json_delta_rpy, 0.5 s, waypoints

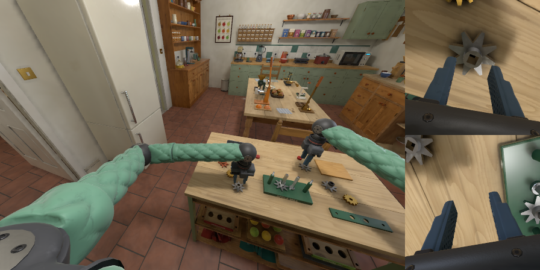R 833 -346 942, -1 0 -100, -100 -2 1, 40. L 647 -23 861, 0 0 -100, 19 -98 0, 40. Base. Camera 149 24 1500, 77 25 -58, 31 -95 -1

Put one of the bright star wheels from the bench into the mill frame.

{"right": {"position": {"x": 90.2, "y": -74.3, "z": -82.9}, "rotation": {"roll": -0.2, "pitch": -0.4, "yaw": 0.0}}, "left": {"position": {"x": -0.3, "y": 0.1, "z": 0.1}, "rotation": {"roll": -0.1, "pitch": -0.1, "yaw": 0.0}}, "base": {"forward": 0.0, "left": -0.1, "turn_left": 0.0}}
